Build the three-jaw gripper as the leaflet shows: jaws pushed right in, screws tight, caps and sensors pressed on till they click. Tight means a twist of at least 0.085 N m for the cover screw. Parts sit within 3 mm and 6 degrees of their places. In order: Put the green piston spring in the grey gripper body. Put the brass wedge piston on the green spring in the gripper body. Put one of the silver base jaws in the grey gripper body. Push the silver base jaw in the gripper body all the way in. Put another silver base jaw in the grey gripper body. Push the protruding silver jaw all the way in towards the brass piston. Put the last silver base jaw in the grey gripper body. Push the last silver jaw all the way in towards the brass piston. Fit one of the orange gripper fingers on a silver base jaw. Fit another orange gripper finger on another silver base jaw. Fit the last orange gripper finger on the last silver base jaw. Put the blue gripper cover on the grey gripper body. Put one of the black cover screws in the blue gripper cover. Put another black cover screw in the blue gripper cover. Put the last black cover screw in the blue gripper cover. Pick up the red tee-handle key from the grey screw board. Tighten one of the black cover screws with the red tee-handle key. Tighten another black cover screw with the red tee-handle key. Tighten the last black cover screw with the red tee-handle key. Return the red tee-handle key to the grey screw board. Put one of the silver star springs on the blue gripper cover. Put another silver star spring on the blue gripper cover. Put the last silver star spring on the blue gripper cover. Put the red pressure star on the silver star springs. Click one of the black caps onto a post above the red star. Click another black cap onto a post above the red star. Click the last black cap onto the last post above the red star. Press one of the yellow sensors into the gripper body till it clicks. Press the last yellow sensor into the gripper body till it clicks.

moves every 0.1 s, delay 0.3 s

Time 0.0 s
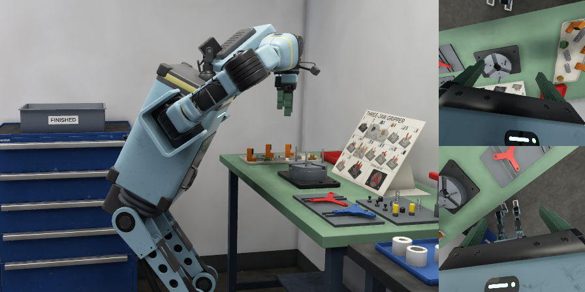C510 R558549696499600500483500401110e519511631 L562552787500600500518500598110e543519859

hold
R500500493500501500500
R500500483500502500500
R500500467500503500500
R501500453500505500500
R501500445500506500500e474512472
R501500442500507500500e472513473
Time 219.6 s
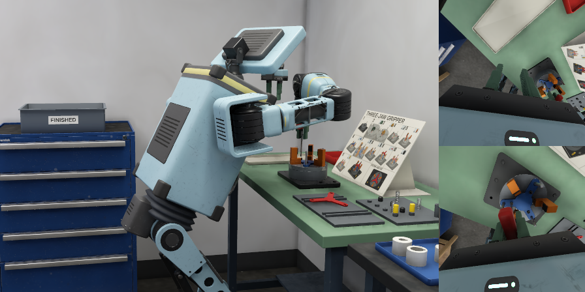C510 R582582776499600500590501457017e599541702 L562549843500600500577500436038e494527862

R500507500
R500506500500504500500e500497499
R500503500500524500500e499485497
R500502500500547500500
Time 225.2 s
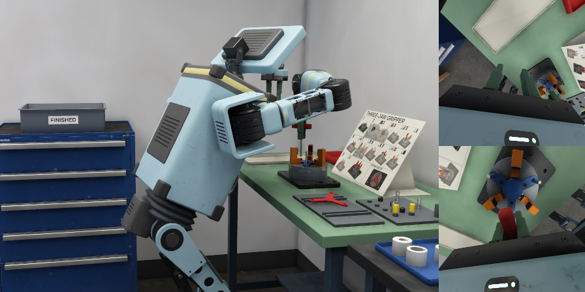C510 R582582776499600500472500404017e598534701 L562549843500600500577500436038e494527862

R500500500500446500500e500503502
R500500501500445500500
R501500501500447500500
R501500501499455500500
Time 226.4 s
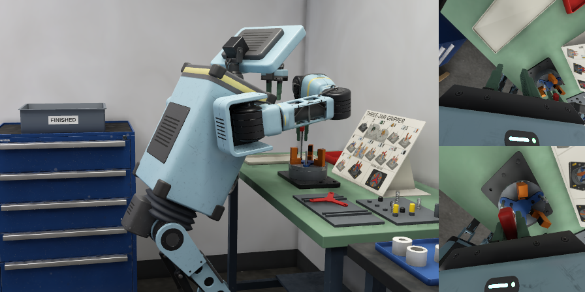C510 R582584776500600499598500479017e599540702 L562549843500600500577500436038e494527862

R499502499500559500500
R499502499500560500500
R499502499500560500500
R499502500500560500500
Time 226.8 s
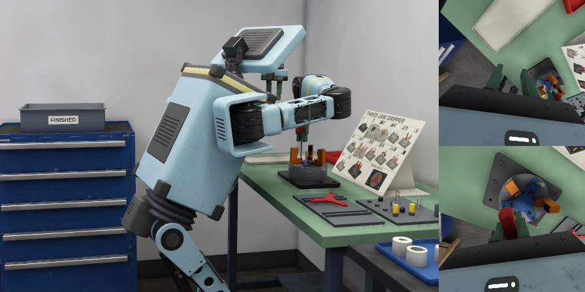C510 R582585776500600499563500422017e599538701 L562549843500600500577500436038e494527862

R499502500500560500500e499491499
R499501500500559500500
R499501501501560500500
R499501501501560500500
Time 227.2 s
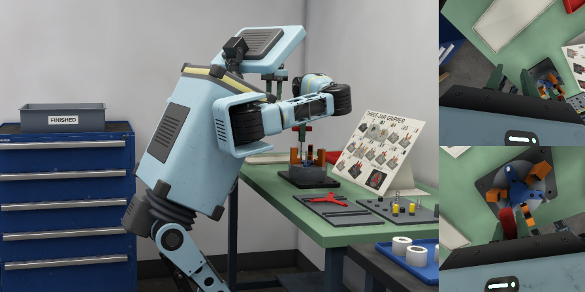C510 R582585776500600499490499401017e598536701 L562549843500600500577500436038e494527862

R499501501501559500500
R499501501500559500500e497491501
R499501502500559501500
R499501502501559500500
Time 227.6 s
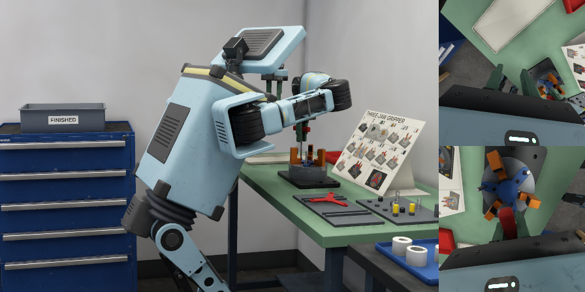C510 R582585776500600499416500445017e598533701 L562549843500600500577500436038e494527862

R500501502501559500500e496488500
R500501502501559500500
R500501502501559500500
R500501501501559500500
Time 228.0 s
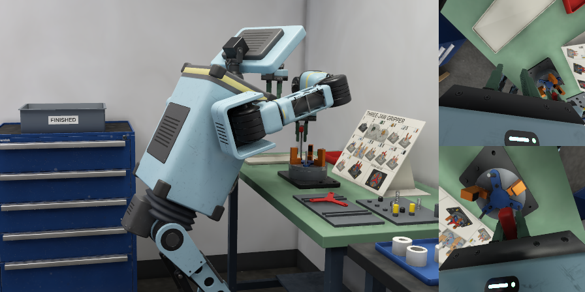C510 R581585776500600499405500530017e596529701 L562549843500600500577500436038e494527862

R501501501501559500500
R501501501501559500500
R501501501500559500500e493486500
R501501501500559500500
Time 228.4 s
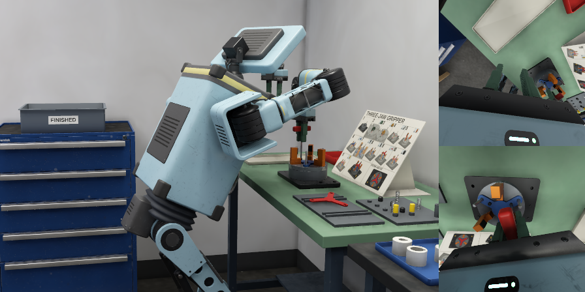C510 R582585777500600499474501597017e594523701 L562549843500600500577500436038e494527862

R501501501501555500500
R500501501501534500500
R500501501501512500500
hold
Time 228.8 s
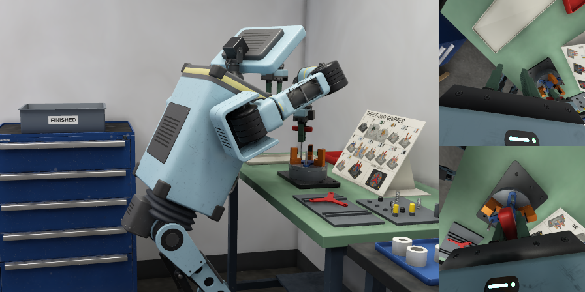C510 R582585777500600499558501582017e591517701 L562549843500600500577500436038e494527862

hold
R500496501501497500500
R500492501501493500500
R500491501501489500500
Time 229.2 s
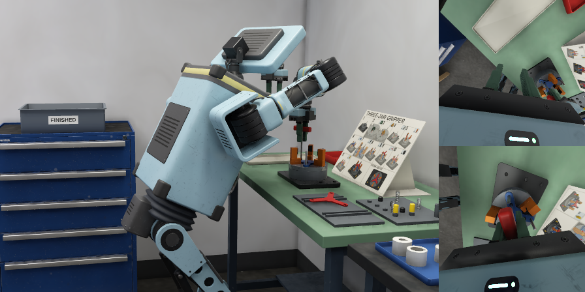C510 R582585777500600499573501568017e591516701 L562549843500600500577500436038e494527862

R501495500500483500500
R500499500499468500500
R499500500500453500500
R499500500500447500500
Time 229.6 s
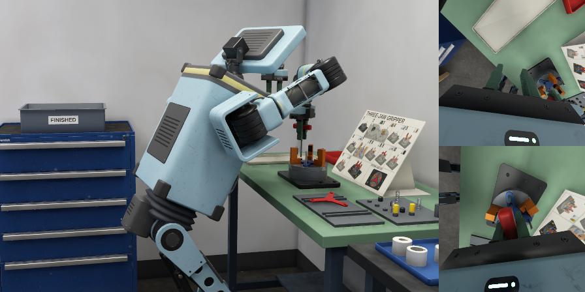C510 R582583777500600500566500575017e591516701 L562549843500600500577500436038e494527862

R499500500500446500500
R499500500500445500500
R499500500500445500500
R499501499500446500500e503508501
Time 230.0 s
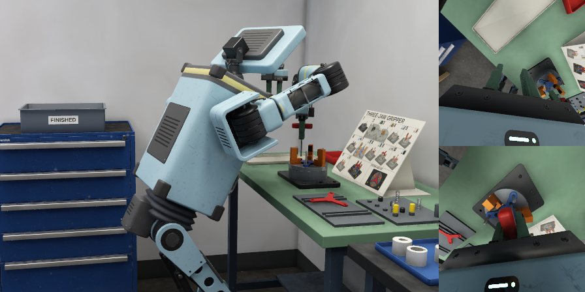C510 R582582777499600500501500600017e594522701 L562549843500600500577500436038e494527862

R499500499500446500500
R499500499500446500500
R500500499500445500500
R500500499500446500500
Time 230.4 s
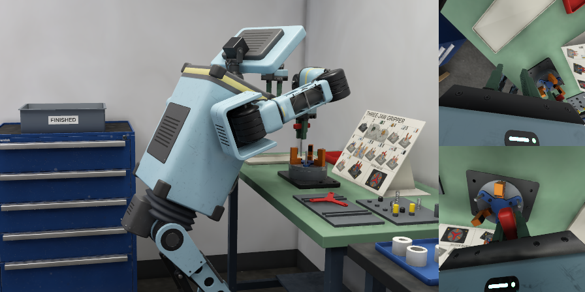C510 R581582777499600499435500576017e595525701 L562549843500600500577500436038e494527862

R500500499500446500500
R500500499500445500500
R500500499500445500500e502507500
R501500499500446500500
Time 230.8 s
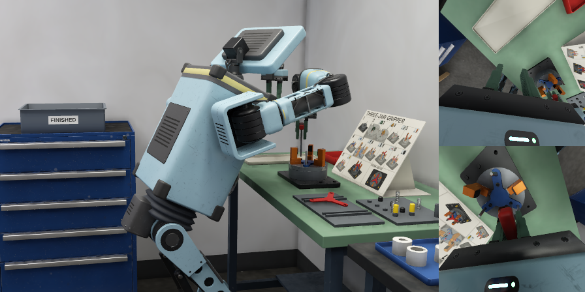C510 R581582776499600499400499504017e597529701 L562549843500600500577500436038e494527862

R501501499500445500500
R501500500500445500500
R501500500500446500500
R501500500500446500500e501505500
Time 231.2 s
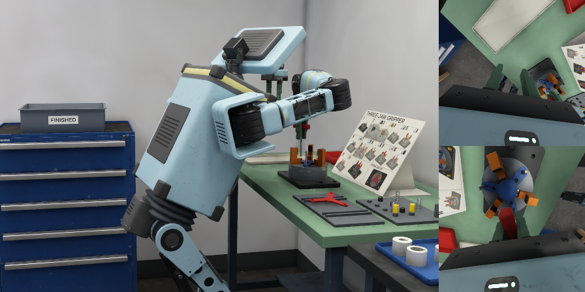C510 R581582776500600500429499430017e598533701 L562549843500600500577500436038e495527862

R501500500500445500500
R500500500499445500500
R501501500499446500500
R501500501500446500500
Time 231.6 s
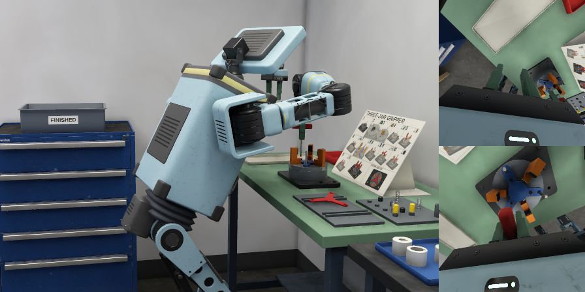C510 R582582776500600500503500400017e598536701 L562549843500600500577500436038e494527862

R501500501500447500500
R500500500500455500500
R500500500500466500500
R500503500500482500500
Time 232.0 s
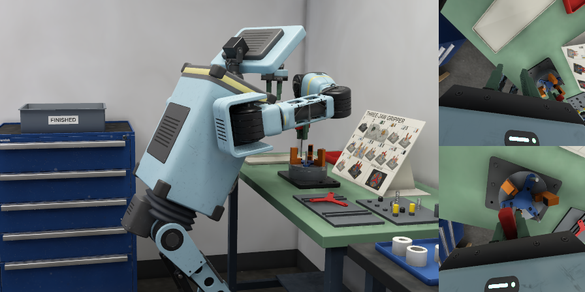C510 R582582776499600500581500441017e599540702 L562549843500600500577500436038e494527862

R500506501500494500500
R500507500
R500506500500504500500
R500503500500525500500e500496499
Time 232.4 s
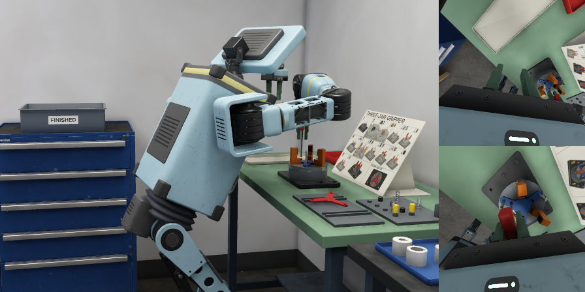C510 R582583776500600500598500479017e599541702 L562549843500600500577500436038e494527862

R500502499500547500500
R500502499500557500500
R499502499500559500500
R499502499500559500500
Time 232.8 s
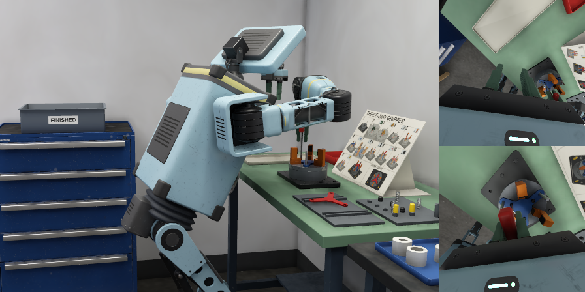C510 R582585776500600500594500465017e599541702 L562549843500600500577500436038e494527862

R499502500500559500500
R499502500500559500500
R498502500500559500500e499493499
R498502500500560500500
